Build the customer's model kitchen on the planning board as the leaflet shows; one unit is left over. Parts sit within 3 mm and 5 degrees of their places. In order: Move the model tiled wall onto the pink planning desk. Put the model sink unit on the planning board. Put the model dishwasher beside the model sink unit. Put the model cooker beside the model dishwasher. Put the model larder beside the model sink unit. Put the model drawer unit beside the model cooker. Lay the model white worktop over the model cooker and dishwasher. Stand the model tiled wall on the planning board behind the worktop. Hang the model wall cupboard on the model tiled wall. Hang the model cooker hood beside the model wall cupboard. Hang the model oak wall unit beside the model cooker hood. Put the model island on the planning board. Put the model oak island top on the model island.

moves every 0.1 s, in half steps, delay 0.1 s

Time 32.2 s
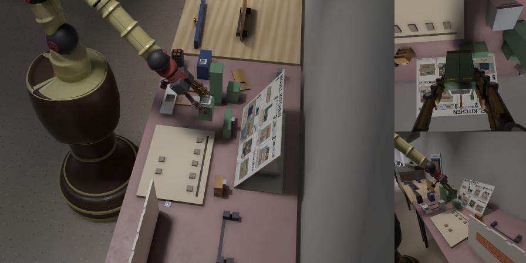C552 R497823532562578491516499599058e381705580

R456566417
R461566425
R470566444
R481562462
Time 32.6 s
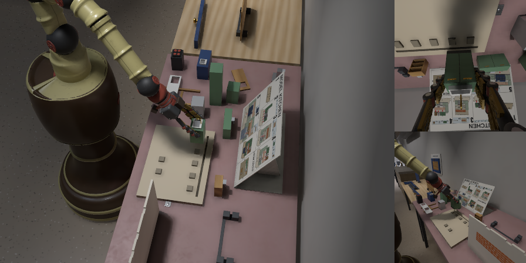C552 R489838515562578491516498599058e381718573

R489556481498500500500e519536477
R495546495e521524479
R496530503e518514487
R496514503
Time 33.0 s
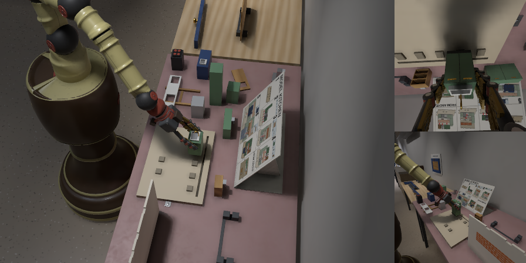C552 R487850511562578491515499599058e384726568

hold
R498496502
hold
hold
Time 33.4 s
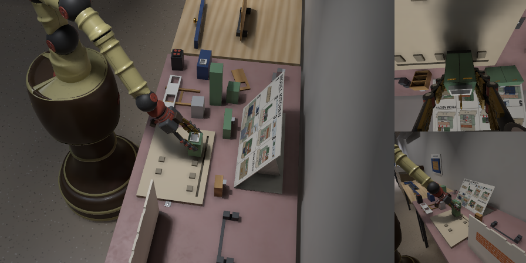C552 R487851511562578491515499599058e385727568

hold
hold
R499494504
hold
R499496504
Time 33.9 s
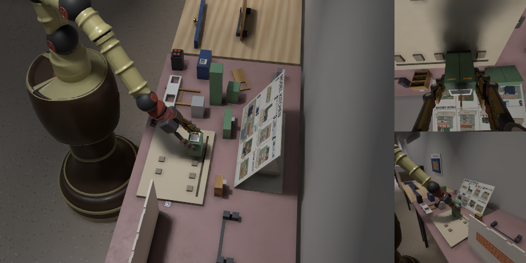C552 R487851512562578491515499599058e385727568

hold
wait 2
R498496502
R503498504
R506502503
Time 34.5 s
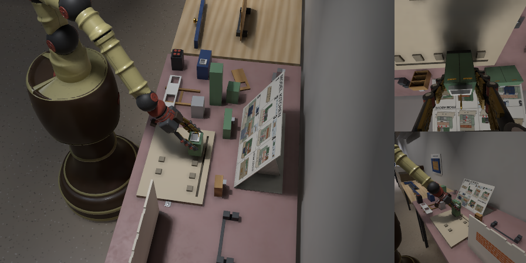C552 R487851512562578491515499599058e385727568

R505504503500500502500
R500506502
R496508503500500500500
R496508503
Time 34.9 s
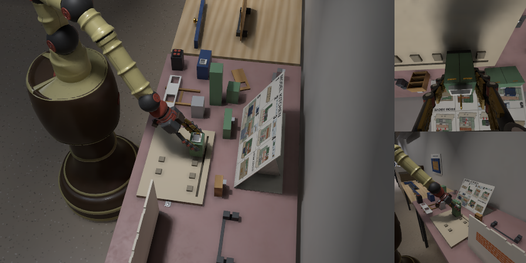C552 R489853512561579491515499599058e386727567

R496506503
R496508503
R496508503e509506493
Re509502493
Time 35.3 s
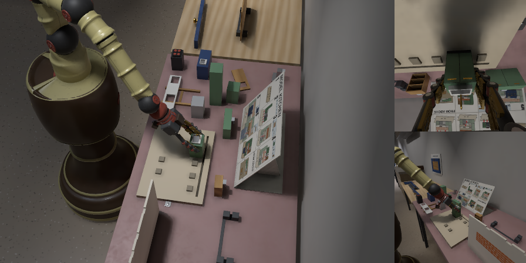C552 R489855512562578491515499599058e386729567

hold
hold
R498500502500500500515
R498496502
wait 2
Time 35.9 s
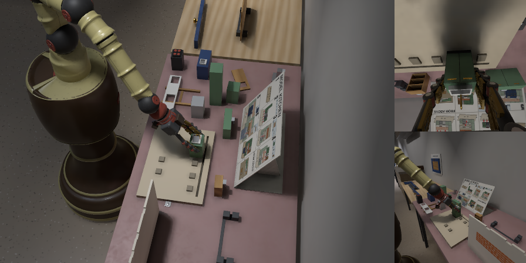C552 R489855512562578491515499599059e387729567

hold
R496494503500500500500
hold
hold
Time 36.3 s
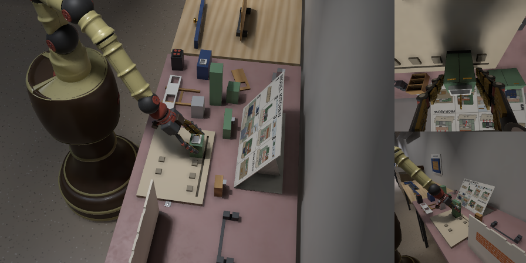C552 R488855512562578491515499599073e387729567

hold
R496492501
R492488501
R482476504
R473464506
